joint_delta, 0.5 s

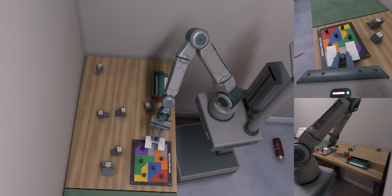R joints 56 46 67 135 7 1 102, 489 131 82, 35 63 -70, 89 -45 5, 17. Torso joints 525. Base. Camera 767 687 1581, -16 -47 -87, -98 19 8

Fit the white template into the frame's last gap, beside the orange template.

R442566449506470458456483 B500500500
